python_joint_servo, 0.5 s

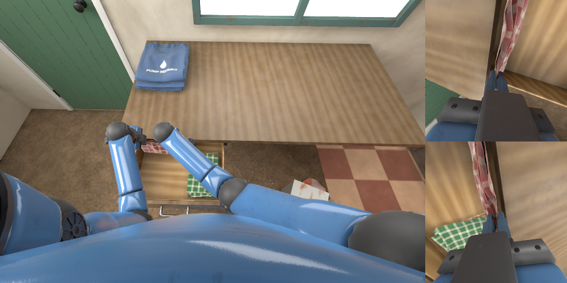R joints -50 29 66 -14 -82 -41, 492 187 829, 32 1 -95, 95 2 32, 11. L joints 21 1 104 6 -88 -109, 490 345 829, 33 1 -95, -95 -1 -33, 5. Torso joints 688. Base. Camera 95 3 1595, 47 2 -88, 4 -100 0
right.servo_j([-0.868, 0.502, 1.150, -0.248, -1.434, -0.712])
right.gripper.move(0.011)
left.servo_j([0.364, 0.021, 1.824, 0.111, -1.530, -1.908])
left.gripper.move(0.005)
torso.move(0.688)
base.move(0.000, 0.000, 0.000)

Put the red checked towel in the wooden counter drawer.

right.servo_j([-0.858, 0.500, 1.125, -0.218, -1.405, -0.718])
right.gripper.move(0.006)
left.servo_j([0.365, 0.014, 1.799, 0.111, -1.500, -1.913])
left.gripper.move(0.000)
